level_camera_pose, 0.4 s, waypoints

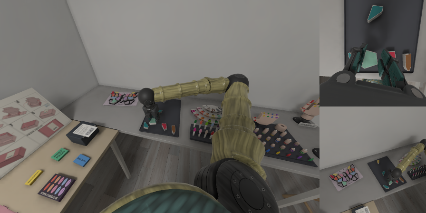R -38 515 516, 12 95 28, 91 0 -41, 41. Base. Head -39 39. Camera 1389, 0 62 78, 100 0 0
R491629379512595528591500459041 B500500500 E500500

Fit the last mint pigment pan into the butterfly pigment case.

R476628394526595517557500418033
